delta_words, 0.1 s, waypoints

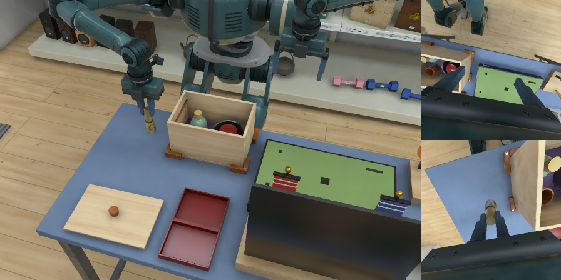R -203 777 838, 0 100 -1, 96 0 -29, 19. L 230 644 847, 0 100 0, 95 0 -31, 110. Base. Camera 1666, -1 74 68, 100 2 0

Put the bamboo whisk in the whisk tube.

R right 19 up 71 near 9 tipaway 0 close 18 L left 1 B500500500
